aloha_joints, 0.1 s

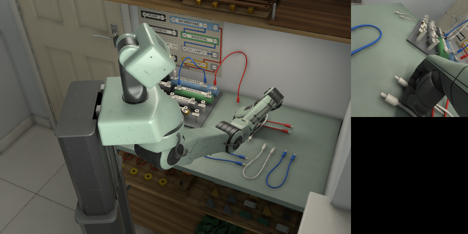R joints -47 52 41 34 -98 -96, 443 547 -1, 4 -3 -100, -83 56 -5, 0, tips 23 47 129, 25 64 129, 8 51 86, -13 48 77. Torso joints 582. Base. Camera 137 -784 1249, -1 76 -65, 100 -3 -4
[-0.823, 0.902, 0.723, 0.590, -1.705, -1.671, 0.00, 0.023, 0.047, 0.129, 0.025, 0.064, 0.129, 0.008, 0.051, 0.086, -0.013, 0.048, 0.077, 0.582, 0.000, 0.000, 0.000]

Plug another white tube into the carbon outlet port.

[-0.823, 0.900, 0.771, 0.593, -1.743, -1.644, 0.01, 0.025, 0.067, 0.116, 0.029, 0.047, 0.118, 0.008, 0.051, 0.082, -0.013, 0.048, 0.074, 0.582, 0.000, 0.000, 0.000]
